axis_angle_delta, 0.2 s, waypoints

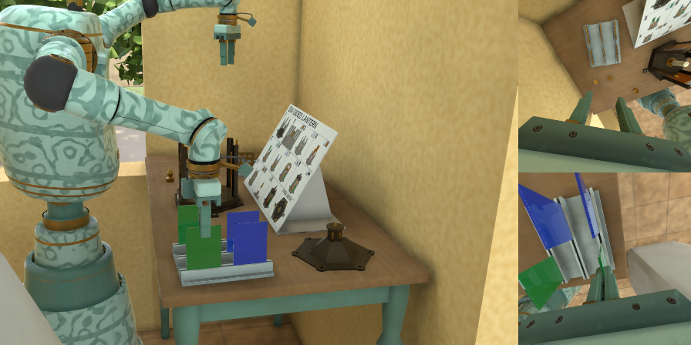R 335 -484 894, 0 0 -100, 5 -100 0, 3. L 517 328 1161, 0 0 -100, -60 -80 1, 43. Base. Camera 206 -1505 1336, 22 93 -29, 97 -22 2

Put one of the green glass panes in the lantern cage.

right position: -0.1 0.0 0.5; rotation: 0.66 -0.30 -0.69 0.1; gripper: 0.0
left position: 0.0 0.0 0.0
base: 0.0 0.0 0.0
